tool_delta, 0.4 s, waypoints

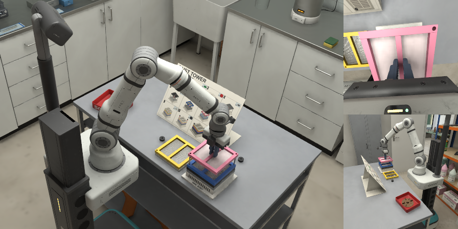R 252 1270 1245, 0 100 0, 73 0 -68, 11. Base. Camera 2283, 4 65 76, 100 -6 0

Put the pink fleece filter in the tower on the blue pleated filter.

R500500508500500500496 B500500500
